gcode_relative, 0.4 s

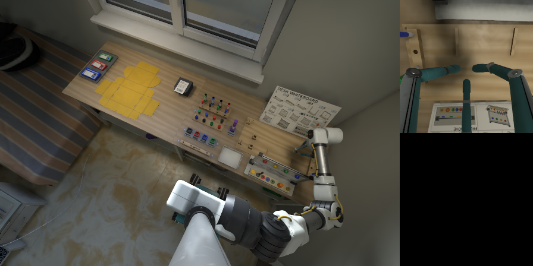R 568 -437 146, -2 1 -100, 51 86 0, 25, tips 0 -19 200, 17 10 200, -16 10 200. Base. Camera 28 13 1254, 33 16 -93, 42 -91 -1

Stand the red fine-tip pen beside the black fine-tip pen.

G91 G1 X1.2 Y0.0 Z-1.5 A0.0 B-0.2 C-0.5 S25.4
